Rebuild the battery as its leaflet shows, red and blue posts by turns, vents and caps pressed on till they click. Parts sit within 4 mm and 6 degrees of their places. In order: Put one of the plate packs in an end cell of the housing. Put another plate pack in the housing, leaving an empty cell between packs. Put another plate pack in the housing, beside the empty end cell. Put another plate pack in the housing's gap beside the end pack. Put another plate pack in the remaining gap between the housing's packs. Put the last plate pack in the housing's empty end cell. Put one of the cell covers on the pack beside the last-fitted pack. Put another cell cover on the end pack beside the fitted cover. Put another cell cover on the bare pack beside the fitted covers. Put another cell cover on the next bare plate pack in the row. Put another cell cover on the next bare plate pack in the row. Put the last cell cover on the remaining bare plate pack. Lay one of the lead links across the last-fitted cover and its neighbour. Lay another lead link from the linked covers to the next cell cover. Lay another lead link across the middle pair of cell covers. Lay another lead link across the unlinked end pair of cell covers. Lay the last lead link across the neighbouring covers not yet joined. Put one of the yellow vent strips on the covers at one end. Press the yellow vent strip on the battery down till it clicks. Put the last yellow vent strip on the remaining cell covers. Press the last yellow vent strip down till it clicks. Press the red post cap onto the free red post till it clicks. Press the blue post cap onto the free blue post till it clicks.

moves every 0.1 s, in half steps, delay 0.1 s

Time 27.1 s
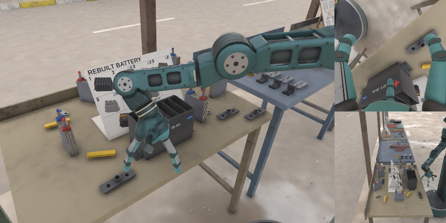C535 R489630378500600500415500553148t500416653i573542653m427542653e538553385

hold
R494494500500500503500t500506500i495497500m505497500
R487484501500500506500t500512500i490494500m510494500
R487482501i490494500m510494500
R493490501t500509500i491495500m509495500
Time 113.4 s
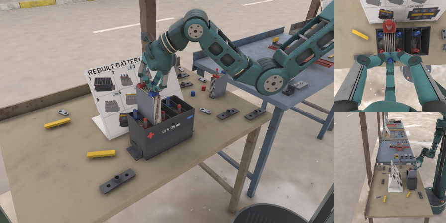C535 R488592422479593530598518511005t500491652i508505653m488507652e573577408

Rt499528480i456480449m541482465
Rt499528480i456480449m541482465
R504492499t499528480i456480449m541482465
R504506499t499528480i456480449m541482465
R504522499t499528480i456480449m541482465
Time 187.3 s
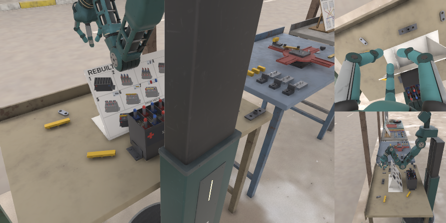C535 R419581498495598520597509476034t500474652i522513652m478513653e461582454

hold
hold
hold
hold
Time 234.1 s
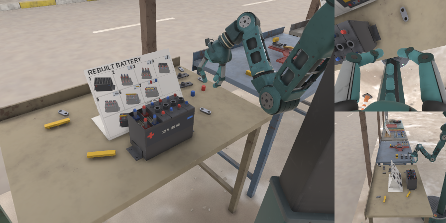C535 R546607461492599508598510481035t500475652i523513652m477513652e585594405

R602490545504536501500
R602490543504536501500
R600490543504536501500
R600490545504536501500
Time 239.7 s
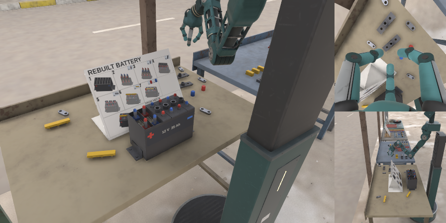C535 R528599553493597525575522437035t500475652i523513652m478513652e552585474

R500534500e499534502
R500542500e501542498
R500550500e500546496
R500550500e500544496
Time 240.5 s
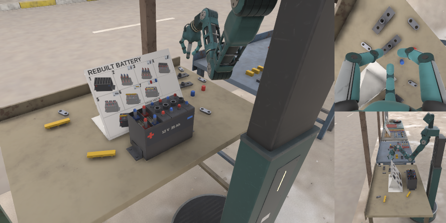C535 R528617553493597525575521437035t500475652i523513652m478513652e553601474

R500542500e500542500
R500538500e499540502
R500538500e499540502
R500540500e500540500
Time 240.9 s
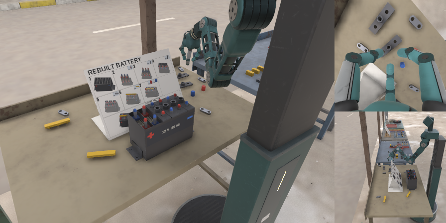C535 R528626553493597525575522437035t500475652i523513652m478513652e553610474

R500540500e500540500
R500540500e500540500
R500540500e500542500
R500542500e500542500
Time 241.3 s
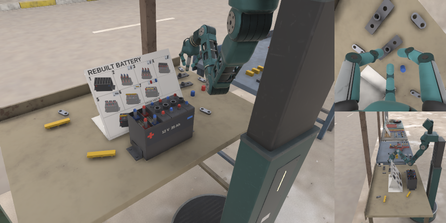C535 R528635553493597525575522437035t500475652i523513652m478513652e553619474

R500538500e499540502
R500532500e498538504
R500520500e500530506
hold
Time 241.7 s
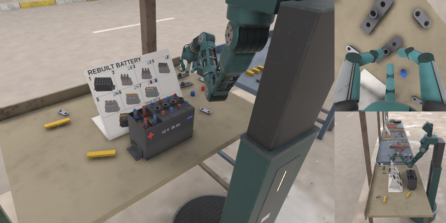C535 R528642553493597525575522437035t500475652i523513652m478513652e553627474

hold
hold
hold
hold
R495502511498502499500
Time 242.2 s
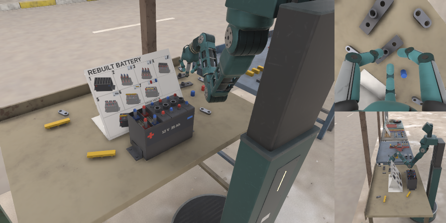C535 R528642553493597525575522437035t500475652i523513652m478513652e553629475

R491502522494506498500
R486500540490510498500
R482498555486512497500
R477498571482514497500
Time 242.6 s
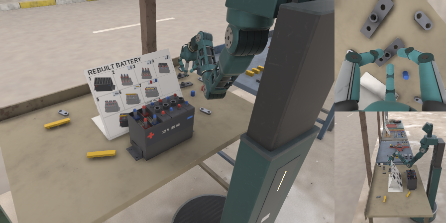C535 R526643558495598521572518434035t500475652i523513652m478513652e551626479

R474500578480518496500
R475498576482518497500
R476498568486516498500
R482498553489512500500
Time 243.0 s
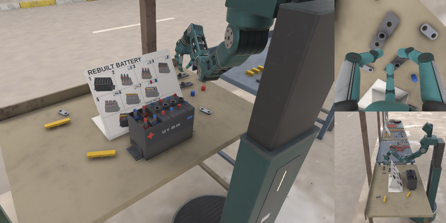C535 R521643573500600507564505424035t500475652i523513652m478513652e545610495

R489498539491508501500
R493498521
R499500508500502500500
R500500500
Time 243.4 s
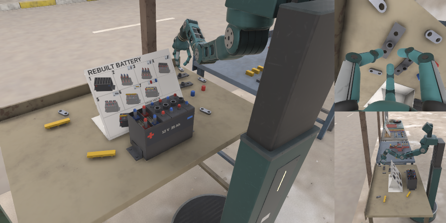C535 R519642582500600499559499419035t500475652i523513652m478513652e543597504

hold
hold
R500518500
R500538500502500501500
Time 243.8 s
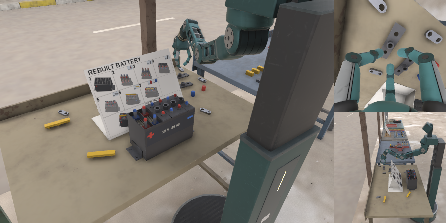C535 R519642582500600500559500419035t500475652i523513652m478513652e543597504

R500552500
R500554500
R501552498
R500544500
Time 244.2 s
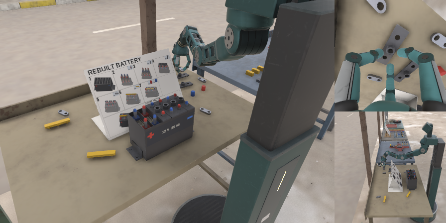C535 R519652582500600500559500419035t500475652i523513652m478513652e543599503

R502530501
R502520501
hold
hold
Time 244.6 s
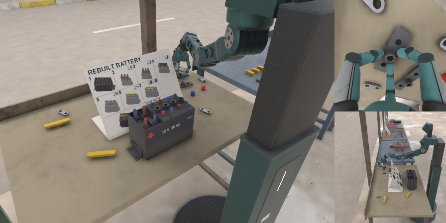C535 R519659582500600500559500419035t500475652i523513652m478513652e543600503

hold
hold
Rt500504500i497498500m504498500
hold
Rt500504500i497498500m504498500
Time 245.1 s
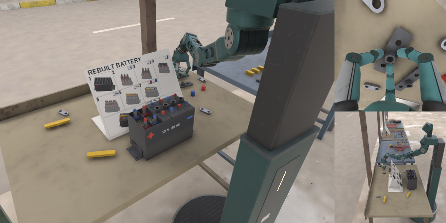C535 R519660582500600500559500419032t500476652i522513652m479512652e543600503

Rt500504500i496498500m504498500
Rt500504500m504498500
Rt500504500i496498500m504498500
Rt500504500i496498500m504497500
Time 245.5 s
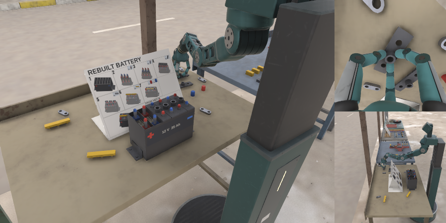C535 R519660582500600500559500419023t500481652i518510652m483510653e543600503

Rt500499500i496498500m501500500
Rt500506498i493496497m508495496
Rt500519489i477487484m525486483
Rt500526484i470483477m532482475
Rt500525485m530482477
R498494499
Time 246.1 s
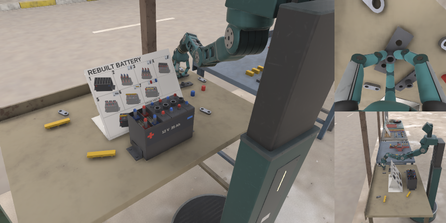C535 R519660582500600500559500419016t500484651i515509651m486508652e543600503

R498480499t500523487
R500472500i472484479
R500472500
R500478500
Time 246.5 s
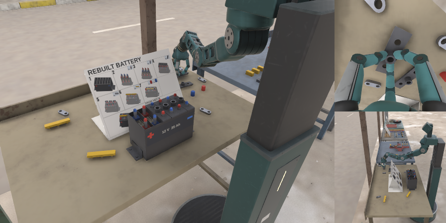C535 R519656582500600500559501419016t500484651i515508651m486508652e543600502

R500488500
hold
hold
hold
R500494500
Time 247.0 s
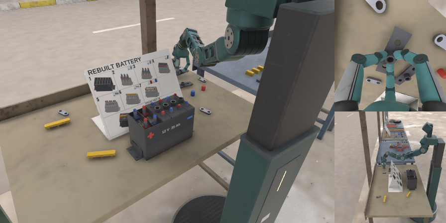C535 R519654582500600500559500419016t500484651i515508651m486508652e543600503

R500482500e500484500
R500470500e500468500
R500460500e500460500
R501452498e500460500
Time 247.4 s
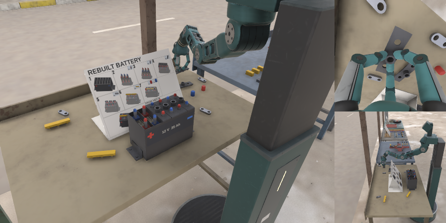C535 R519649582500600500559500419016t500484651i515508651m486508652e543596503

R501450498e500460500
R500452500e500458500
R500458500e500458500
R500462500e500458500
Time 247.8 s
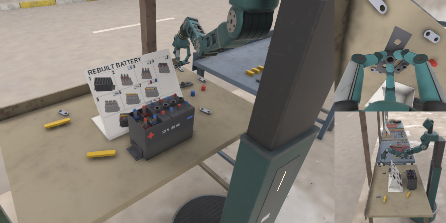C535 R519638582500600500559501419016t500484651i515508651m486508652e543588503

R500460500e500458500
R500458500e500460500
R500460500e500462500
R500464500e500462500
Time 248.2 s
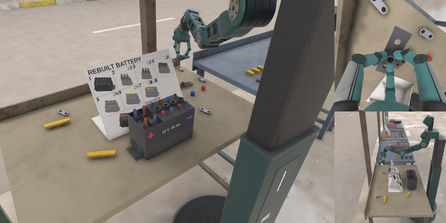C535 R519630582500600500559501419016t500484651i515508651m486508652e543579503

R500462500e500462500
R500462500e500462500
R500462500e501462498
R501462498e500462500
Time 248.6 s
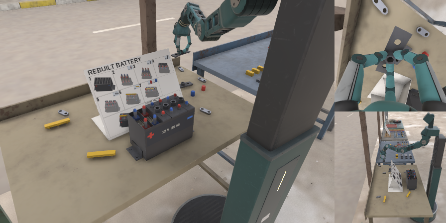C535 R519622582500600500559500419016t500484651i515508651m486508652e543570503

R500460500e500460500
R500460500e500460500
R500462500e500460500
R500468500e501462498
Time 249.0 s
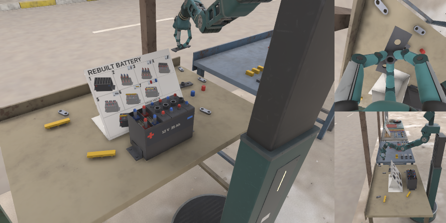C535 R519613582500600500559500419016t500484651i515508651m486508652e543562503

R500478500e501468498
Re501482498
hold
hold
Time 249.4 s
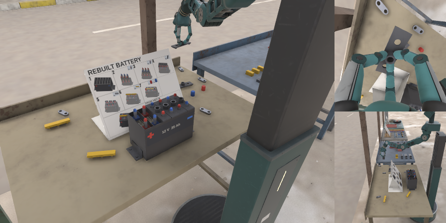C535 R519610582500600500559500419016t500484651i515508651m486508652e543555503

hold
R500496500
R499496497
R496492490500498500500
R489486478500494500500
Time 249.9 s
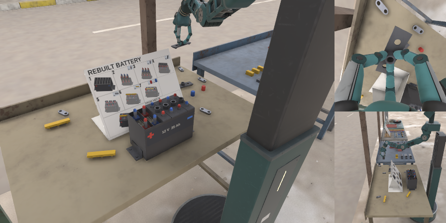C535 R519609582500600500559501419016t500484651i515508651m486508652e543556503

R481474462500490500500m529482478
R473464446500488500500m529482478
R466456430499484502500t500525485i470483477m531481476
R461450417499482502500t500528482i467481472m534479471
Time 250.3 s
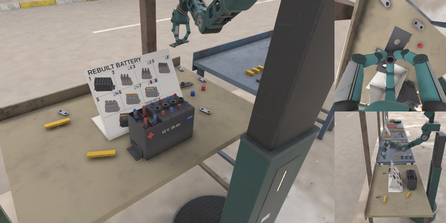C535 R515604574500600501564501423016t500484651i515508651m486508652e542563498

R458448412499480502500t500530479i464479468m537477466
R459448410499478502500t500532478i463478466m538477464
R460452408500478500500m538477464
R462458404500476500500m538477464
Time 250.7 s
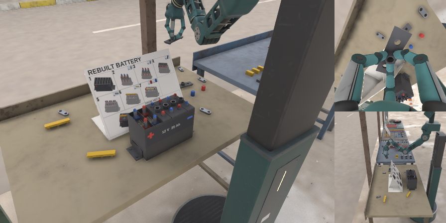C535 R507593556498600502574503433015t500485651i514508651m486508651e539571490

R463468400499476502500m538477464
R465478397501476503500m538477464
R468488394502474501500m538477464
R471496393502472501500m538477464
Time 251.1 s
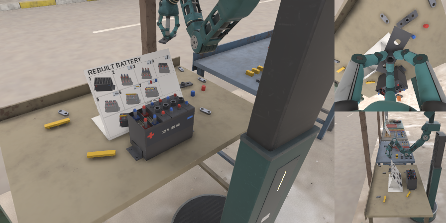C535 R499586535496600504585505447015t500485651i514508651m486508651e535577481

R472502394503472503500m538477464
R472510394503472503500m538477464
R474520394501470503500m538477464
R476526395499470502500m538477464
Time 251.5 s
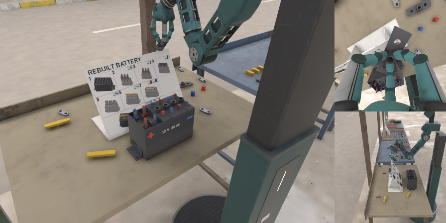C535 R493586512494600507594508466015t500485651i514508651m486508651e534584469

R481532395497468501500m538477464
R482534395498466499500t500530480i464479469m537477467
R484534396497466497500m537477467
R486534397497464497500t500531478i463478466m538476464
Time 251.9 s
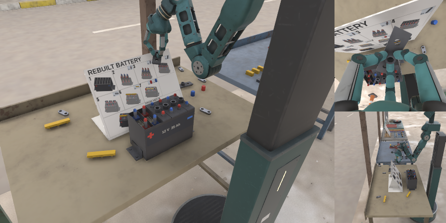C535 R488593489492600505599509489015t500485651i514508651m486508651e536590456

R488532398497464497500m538476464
R489530396496462494500m538476464
R491528397496462494500t500531479m538476464
R492528399498462495500m538476464
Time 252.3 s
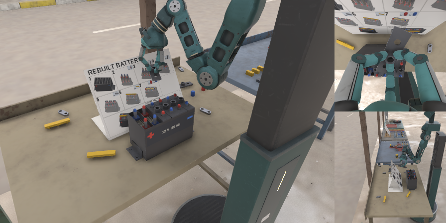C535 R486600467495600502599505516015t500485651i514508651m486508651e540594444

R492528399500462496500m538476464
R492528399499464497500m538476464
R491526406497466497500m538476464
R494524415497468497500m538476464
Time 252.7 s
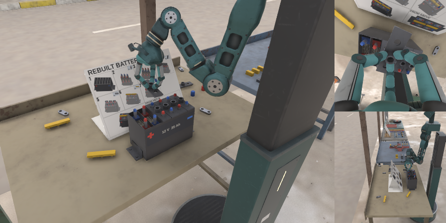C535 R484606445498600501590501543015t500485651i514508651m486508651e544596436

R495518433499476497500m538476464
R496514453498482499500m538476464
R497506475t500530481i464479469m536477467
R499502491t500527483i467481473m533479471
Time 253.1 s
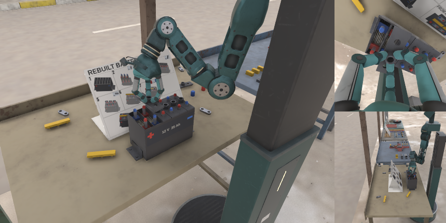C535 R483610430500600501581499559015t500485651i514508651m486508651e546596433

Rt500522487i472484479m528481478
R499500502500500500500m528481478
Rm528481478
R499500502500508500500m528481478
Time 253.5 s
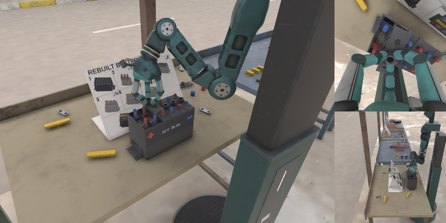C535 R483611429500600500580500560016t500484651i514508651m486508652e546596432

R498500504500516500500m528481478
R498504504500516500500m528481478
R501510503500514500500m528481478
R502518501m528481478
